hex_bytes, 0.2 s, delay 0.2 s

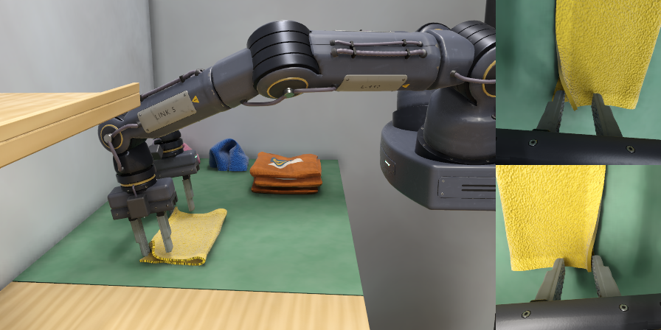R -157 382 1117, 17 98 -6, -98 17 5, 34. L -175 381 893, 18 98 4, 98 -18 -5, 34. Base. Camera 1192, 0 25 97, 100 2 0

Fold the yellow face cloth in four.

8087C06EE74280C7F5A3380F8326EA8B47FF80CA39800800800
